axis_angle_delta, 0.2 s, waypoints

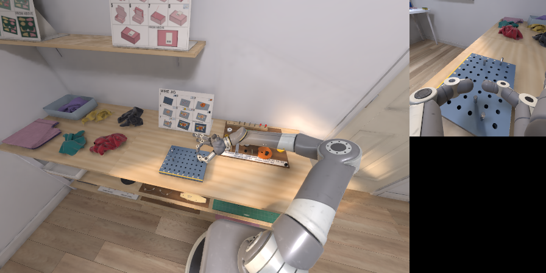R 482 321 104, -36 86 -35, 92 38 0, 14, tips 0 -20 158, 30 124 157, 0 17 160, -30 125 157. Base. Camera 19 173 757, 67 15 -72, 21 -98 0

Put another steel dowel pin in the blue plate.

position: 0.0 0.0 2.0; rotation: -0.92 -0.38 -0.01 26.5; gripper: 1.5; thumb: 0.0 0.0 0.0; index: 0.0 -0.1 0.0; middle: 0.0 0.0 0.0; ring: 0.0 0.0 0.0
base: 0.0 0.0 0.0
